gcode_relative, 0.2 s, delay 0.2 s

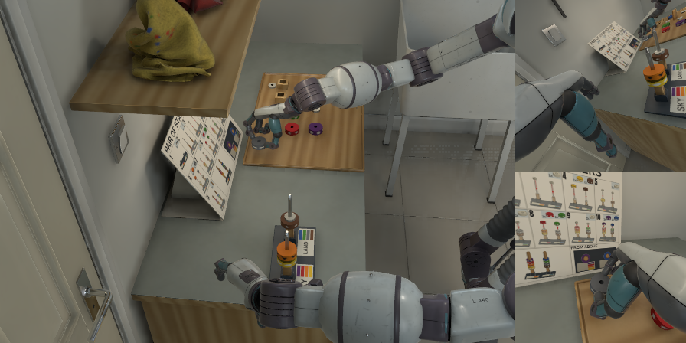R 817 -186 53, 25 29 -92, 82 -57 5, 26, tips 24 26 134, 25 90 135, 9 55 80. L 766 486 150, 18 -18 -97, -67 70 -26, 119, tips 22 14 152, 30 -130 154, 6 -130 154. Base. Camera 598 1230 1225, 12 -73 -67, -99 -13 -4

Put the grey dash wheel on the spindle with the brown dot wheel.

T1 G91 G1 X-17.0 Y49.4 Z21.2 A-0.1 B0.2 C8.7 S11.3
